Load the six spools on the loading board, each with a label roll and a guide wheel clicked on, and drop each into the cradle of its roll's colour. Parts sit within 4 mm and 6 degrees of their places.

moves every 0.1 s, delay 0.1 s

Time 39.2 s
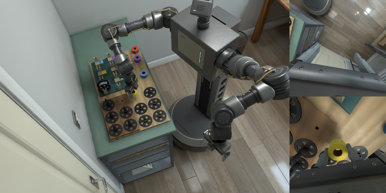C558 R440855477500600500535501594055e418760528 L551788349500600500561500421110e603700379

R483467464500481501500
R483467464500481501500
R483470465500481501500
R482476463500481500500
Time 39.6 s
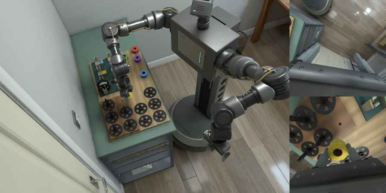C558 R432841461499600500506500600055e423748515 L551788348500600500561500421110e603700379

R483483464500483500500
R489498476499489500500
R495511490
R499513500
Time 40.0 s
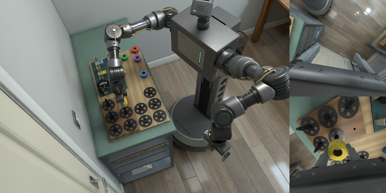C558 R427837449500600500486500599055e428747507 L551788348500600500561500421110e604700379

R499507501
hold
hold
hold
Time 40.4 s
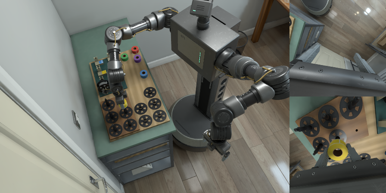C558 R426840449500600499486501599055e428748507 L550788349500600500561500421110e603700379

R500509500
R500520501
R500532501
R500537500
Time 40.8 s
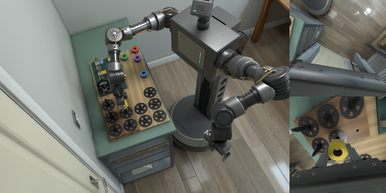C558 R426845449500600499486501599055e427753506 L551788348500600500561500421110e604700379

R500536500
R500531500500500500500e503517494
R500525500e502514494
R500521500
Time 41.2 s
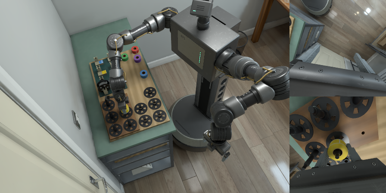C558 R426859449500600499486501599055e428761503 L550788348500600500561500421110e604700379

R500514500
R500507500500500500516
hold
hold
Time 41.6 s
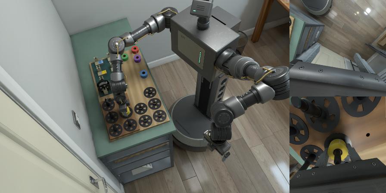C558 R426864449500600499486501599058e429764503 L550788348500600500561500421110e604700379

hold
hold
hold
R500489501
R500478501500499500500
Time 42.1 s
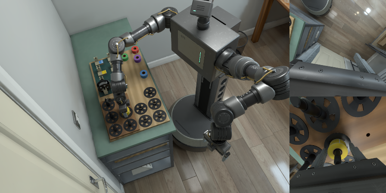C558 R426864449500600499486501599071e429764503 L551788348500600500561500421110e603700379

R500471500498496502500
R501471500495493505500
R502475499493490508500
R503479500492488509500
